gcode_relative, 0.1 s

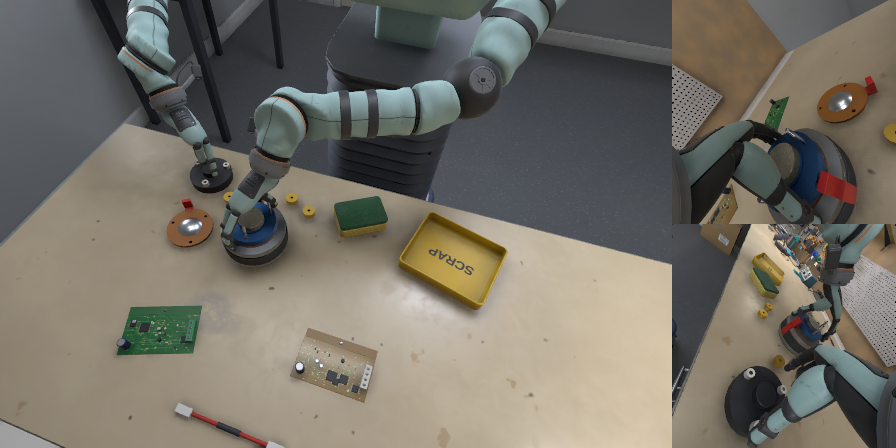R 424 -312 805, 0 0 -100, 59 81 0, 56, tips 13 -9 104, 12 83 105, 5 37 63. L 540 -150 813, 1 0 -100, -94 34 -1, 81, tips 12 15 101, 18 -94 101, 3 -94 103. Base. Camera 851 103 1353, -54 -17 -82, -32 95 2

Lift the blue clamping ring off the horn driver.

T1 G91 G1 X0.0 Y0.0 Z0.0 A0.0 B0.0 C0.0 S39.6
T1 M100 (thumb) 0.0 2.4 0.4
T1 M100 (index) -0.5 -1.0 0.2
T2 G91 G1 X0.0 Y0.0 Z0.0 A0.0 B0.0 C0.0 S75.7
T2 M100 (thumb) -0.1 -2.1 -1.1
T2 M100 (index) 0.0 1.3 -0.4
T2 M100 (middle) 0.0 1.7 -1.0
